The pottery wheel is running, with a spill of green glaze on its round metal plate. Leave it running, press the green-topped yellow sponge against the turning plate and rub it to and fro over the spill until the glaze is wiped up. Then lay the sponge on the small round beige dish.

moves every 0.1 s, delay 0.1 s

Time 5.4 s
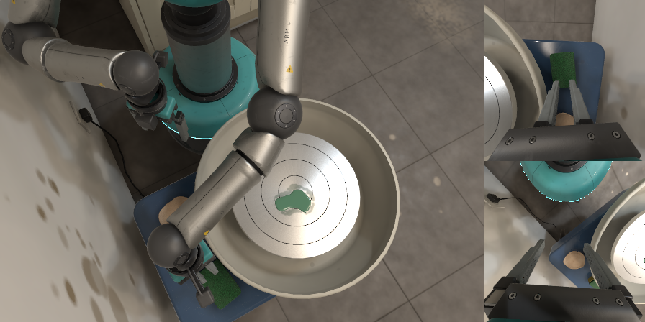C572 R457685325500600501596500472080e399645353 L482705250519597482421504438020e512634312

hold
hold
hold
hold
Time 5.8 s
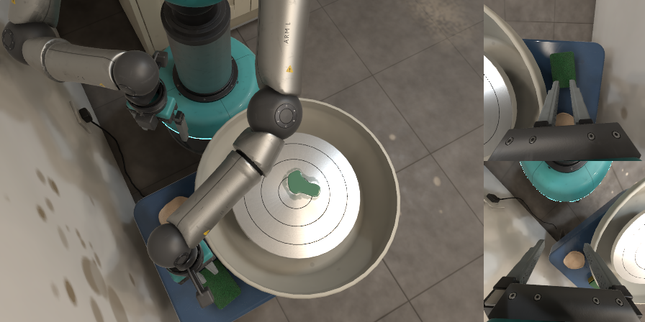C572 R457685325500600501596500472080e399645353 L482705250519597482421504438020e512634312

hold
hold
hold
hold
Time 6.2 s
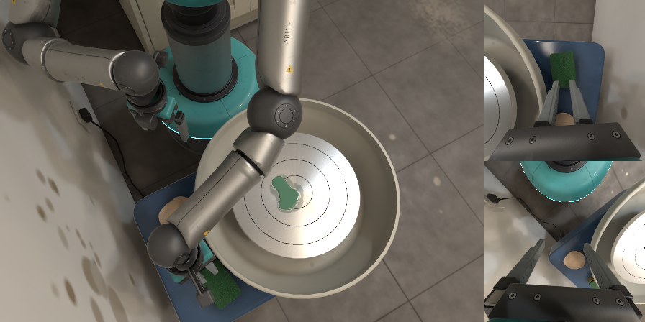C572 R457685325500600501596500472080e399645353 L482705250519597482421504438020e512634312

L500513500
L500525500
L500528500
L500523499
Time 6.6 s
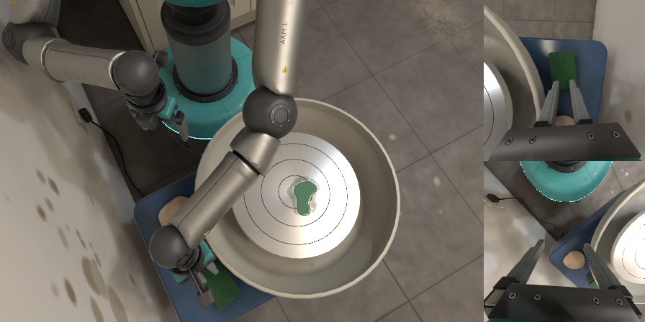C572 R457685325500600501596500472080e399645353 L482710250519597482421504438020e509635313

L500517500
L499512501
L496506502499501500500
L491503505500502500500
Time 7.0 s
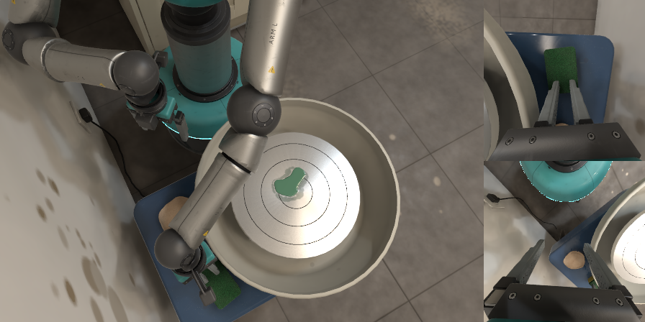C572 R457685325500600501596500472080e399645353 L482718250519597482421504438021e503636314

L486502509500504500500
L479501512500506500500
L477501513500506500500
L475501513500506501500
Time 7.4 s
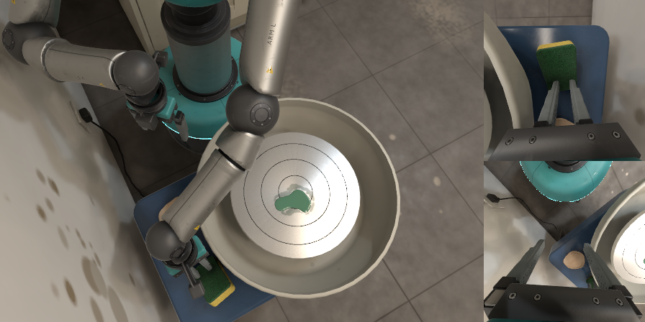C572 R457685325500600501596500472080e399645353 L476718253518596480418504443021e503637315

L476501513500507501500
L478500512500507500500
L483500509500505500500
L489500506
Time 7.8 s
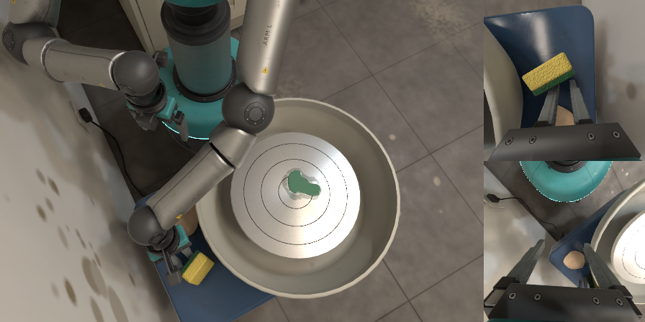C572 R457686325500600501596500472080e399645353 L467719257516596479413503450020e501639317

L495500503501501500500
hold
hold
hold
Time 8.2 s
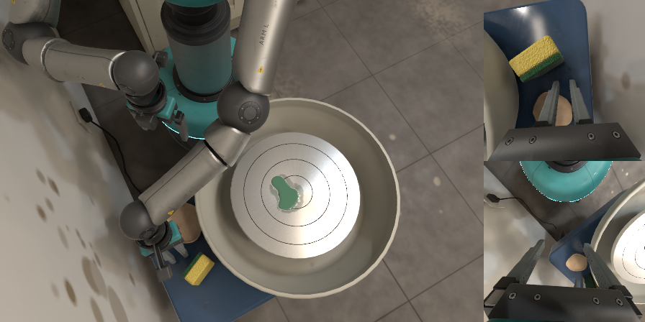C572 R457685325500600501596500472080e399645353 L463719260515597479412504453020e499639318

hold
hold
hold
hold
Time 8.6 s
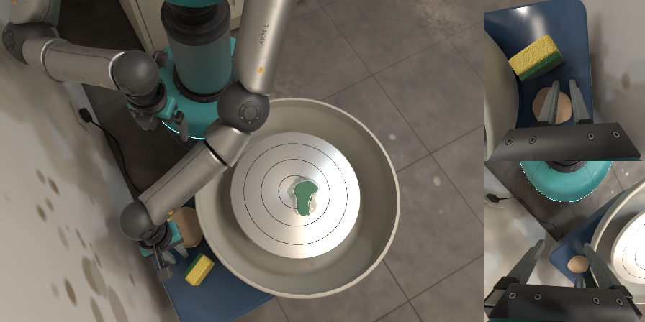C572 R457685325500600501596500472080e399645353 L463718260515597479412504453020e499639318

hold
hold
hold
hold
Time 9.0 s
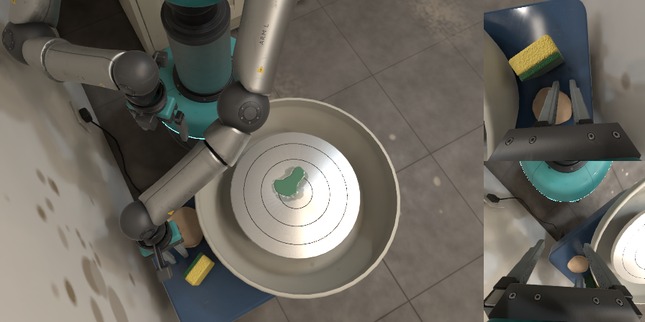C572 R457685325500600501596500472080e399645353 L463718259515597479412504453020e499639318

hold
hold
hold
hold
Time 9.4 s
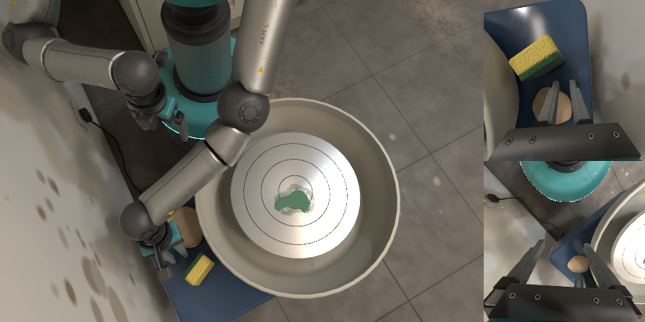C572 R457685325500600501596500472080e399645353 L463718259515597479412504453020e499639318

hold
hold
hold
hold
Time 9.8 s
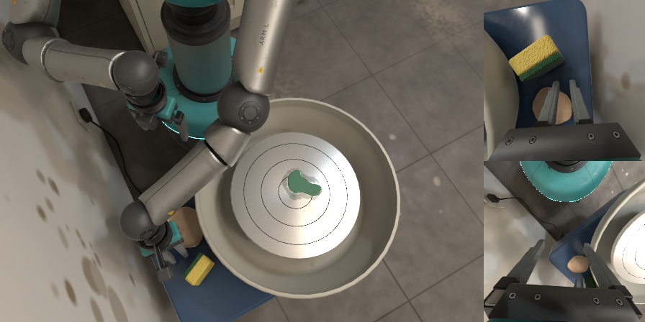C572 R457685325500600501596500472080e399645353 L463718259515597479412504453020e499639318

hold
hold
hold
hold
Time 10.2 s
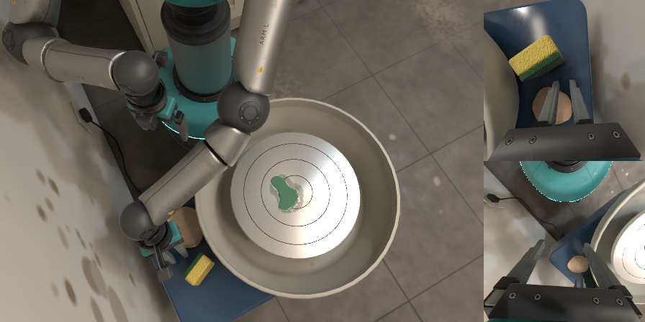C572 R457685325500600501596500472080e399645353 L463718259515597479412504453020e499639318

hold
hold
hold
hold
